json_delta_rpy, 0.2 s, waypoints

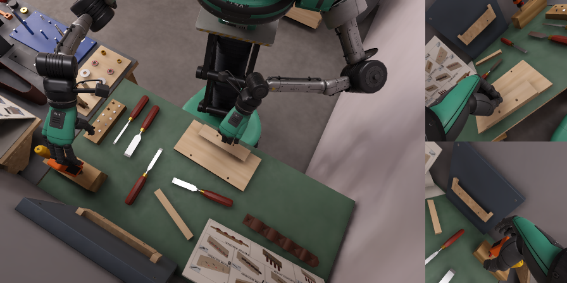R 592 -302 1083, 7 4 -100, 100 -1 7, 74, tips 15 2 124, 21 91 125, 4 92 125, -12 92 122, -28 93 108. L 393 58 929, -6 0 -100, -93 36 5, 0, tips 13 -49 121, 22 -49 125, 3 -49 124, -13 -51 122, -28 -53 110. Base. Camera 714 62 1732, -33 -5 -94, -25 97 4

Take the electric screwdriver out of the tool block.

{"right": {"position": {"x": 33.2, "y": -45.0, "z": -2.0}, "rotation": {"roll": -1.6, "pitch": 2.5, "yaw": -9.0}, "thumb": {"thumb_x": 0.1, "thumb_y": 0.0, "thumb_z": 0.0}, "index": {"index_x": 0.0, "index_y": 0.2, "index_z": 0.0}, "middle": {"middle_x": 0.0, "middle_y": -0.1, "middle_z": 0.0}, "ring": {"ring_x": 0.0, "ring_y": -0.2, "ring_z": 0.0}, "little": {"little_x": -0.1, "little_y": 0.1, "little_z": 0.0}}, "left": {"position": {"x": 0.1, "y": 0.1, "z": -0.1}, "thumb": {"thumb_x": 7.4, "thumb_y": -30.6, "thumb_z": -20.4}, "index": {"index_x": -3.5, "index_y": 21.1, "index_z": -11.7}, "middle": {"middle_x": 1.5, "middle_y": 10.1, "middle_z": -5.7}, "ring": {"ring_x": 0.0, "ring_y": -0.5, "ring_z": 0.0}, "little": {"little_x": 0.1, "little_y": 0.0, "little_z": 0.0}}, "base": {"forward": 0.0, "left": 0.1, "turn_left": 0.0}}
